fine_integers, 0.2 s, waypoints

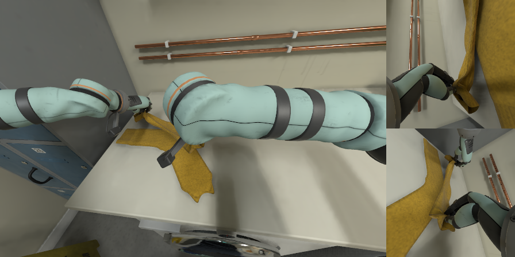R 486 99 65, 18 -19 -97, 76 65 2, 0, tips 10 37 103, 18 46 104, 4 49 105. L 595 328 67, 48 44 -76, -73 68 -7, 0, tips 11 -38 102, 18 -49 105, 4 -45 103. Base. Head 15 24. Camera 253 25 330, 70 23 -67, 24 -97 -8
48628,9921,6486,12156,26225,-1333,0,1014,3675,10256,1766,4597,10400,438,4898,10461,59474,32797,6655,-10099,22354,2767,0,1138,-3841,10169,1751,-4879,10495,426,-4476,10273,0,0,0,2603,4192

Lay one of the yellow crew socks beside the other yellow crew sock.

47093,9893,6182,12157,26265,-1418,0,1755,6752,8339,1652,2583,9310,431,3671,9841,57915,32868,6221,-10110,22403,2802,0,1771,-6646,8356,1619,-2585,9347,439,-3836,9966,1,26,-6,2603,4206
